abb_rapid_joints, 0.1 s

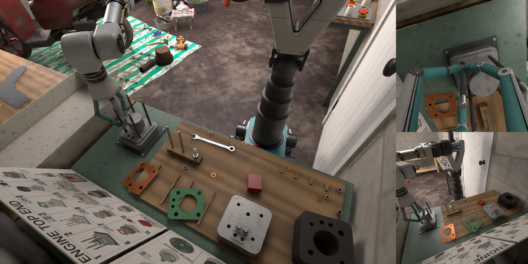R joints 71 85 -72 111 87 -87 -99, 464 -523 94, 0 0 -100, -56 83 1, 5, tips 0 -9 199, 8 5 198, -8 4 198. Torso joints 315. Base. Camera 846 -63 662, -57 -25 -78, -32 94 -7
MoveAbsJ [71.1,85.2,-71.5,110.9,86.9,-86.9,-98.9], vmax, fine, tool0;
g_MoveTo 5.3;
Set_thumb [0.0,-8.8,198.5];
Set_index [8.2,4.9,197.9];
Set_middle [-7.6,4.3,198.3];
Set_torso [315.4];
Set_base [0.0,0.0,0.0];

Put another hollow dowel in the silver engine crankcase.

MoveAbsJ [70.5,85.2,-71.9,111.0,86.4,-86.1,-98.7], vmax, fine, tool0;
g_MoveTo 7.0;
Set_thumb [0.0,-10.8,198.5];
Set_index [8.6,5.4,196.9];
Set_middle [-8.6,4.3,197.3];
Set_base [0.2,0.1,0.0];
